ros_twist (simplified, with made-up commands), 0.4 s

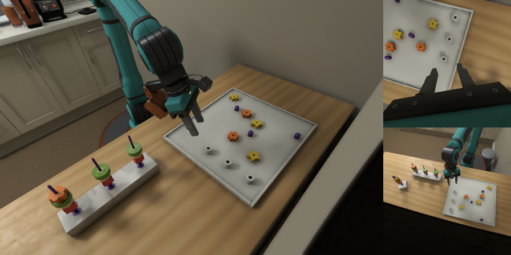R 645 -50 144, 28 18 -94, 56 -83 0, 47. Camera 974 -306 540, -58 42 -70, 63 77 -6

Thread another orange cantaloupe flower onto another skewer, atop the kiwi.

twist: {linear: {x: 0.035, y: 0.206, z: -0.084}, angular: {x: 0.01, y: 0.00, z: 0.25}}
gripper: {position: 0.047}
